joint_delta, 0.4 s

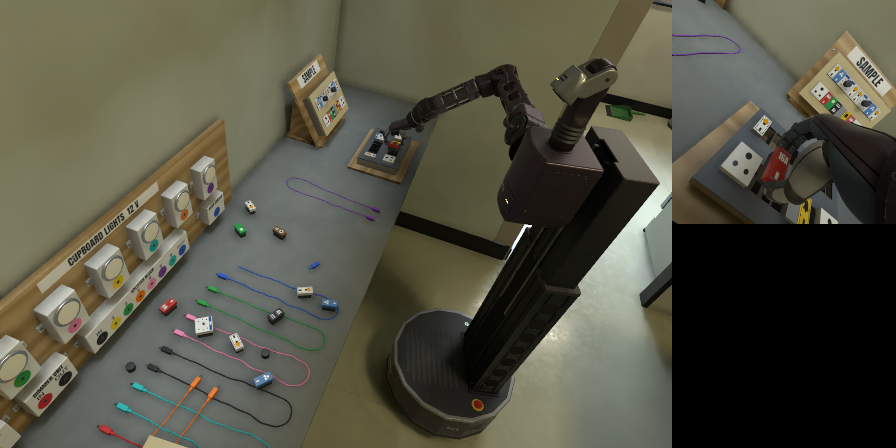R joints 18 96 -51 101 59 -26 46, 401 -488 110, 0 0 -100, 97 -25 0, 40, tips 12 12 104, 20 64 105, 5 64 105, -8 35 47, -18 35 43. Torso joints 742. Base. Camera 571 952 1026, 1 -72 -70, -99 -10 10

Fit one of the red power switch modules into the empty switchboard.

R494490486482479520514485t501512498i499494499m500494499r500500500l500500500 B500500500
